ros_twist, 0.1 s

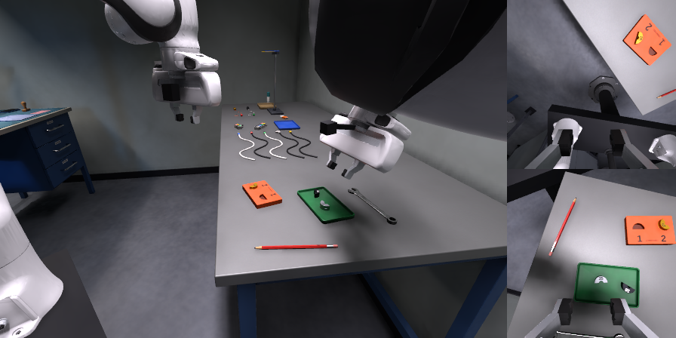R 669 -35 127, -45 21 -87, 42 91 0, 41. L 480 297 231, -5 -1 -100, 22 -98 0, 41. Camera 167 -242 366, 65 63 -43, 69 -72 -2

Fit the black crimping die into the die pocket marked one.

right_twist: {linear: {x: -0.010, y: -0.084, z: 0.211}, angular: {x: 0.00, y: 0.00, z: 0.00}}
right_gripper: {position: 0.041}
left_twist: {linear: {x: 0.140, y: -0.146, z: -0.085}, angular: {x: -0.10, y: 0.23, z: 1.14}}
left_gripper: {position: 0.041}
